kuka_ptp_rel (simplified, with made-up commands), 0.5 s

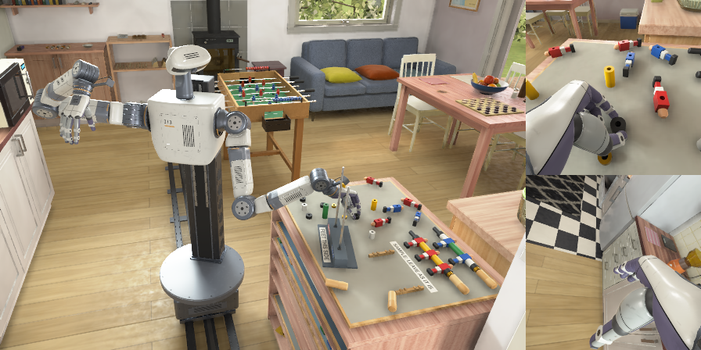R joints 116 73 -63 133 -81 104 -119, 360 -270 355, 0 0 -100, 100 0 0, 96, tips 15 -12 123, 21 106 124, 4 106 125, -13 107 122, -28 104 102. L joints 28 9 81 112 -42 -73 58, 179 735 27, 29 46 -84, 83 -56 -2, 11, tips 16 -27 125, 16 -63 125, 6 -44 70, -10 -40 61, -21 -40 56. Torso joints 643. Base. Camera 1520 584 932, -86 -15 -49, -18 98 2

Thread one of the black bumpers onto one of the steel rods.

R: PTP_REL {A1 -0.08, A2 0.23, A3 0.00, A4 -0.03, A5 -0.02, A6 -0.10, A7 -0.23}
L: PTP_REL {A1 1.36, A2 0.18, A3 -2.94, A4 4.29, A5 -2.14, A6 -3.32, A7 -2.11}
L: GRIP(0.0)
L: SET_thumb({thumb_x 0.0, thumb_y 2.4, thumb_z 0.6})
L: SET_index({index_x -0.4, index_y -1.0, index_z 0.2})
L: SET_middle({middle_x 0.1, middle_y -0.6, middle_z -2.8})
L: SET_ring({ring_x 0.1, ring_y -1.2, ring_z -2.6})
L: SET_little({little_x -0.7, little_y -1.2, little_z -3.2})
